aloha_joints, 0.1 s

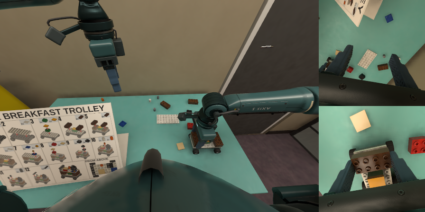R joints 91 53 -107 130 -101 77 -10, 328 -181 65, 0 0 -100, 100 -1 0, 63. L joints 124 34 -100 102 119 -94 -7, 410 118 316, 0 0 -100, 96 29 0, 68. Torso joints 293. Base. Head -3 46. Camera 110 -4 502, 70 -4 -72, -5 -100 0
[2.166, 0.589, -1.748, 1.776, 2.084, -1.634, -0.118, 0.61, 1.580, 0.917, -1.872, 2.274, -1.756, 1.343, -0.179, 0.57, 0.293, 0.000, 0.000, 0.000, -0.053, 0.798]

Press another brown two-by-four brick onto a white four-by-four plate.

[2.166, 0.589, -1.748, 1.776, 2.084, -1.634, -0.118, 0.61, 1.579, 0.915, -1.872, 2.276, -1.757, 1.344, -0.177, 0.48, 0.293, 0.000, 0.000, 0.000, -0.052, 0.798]
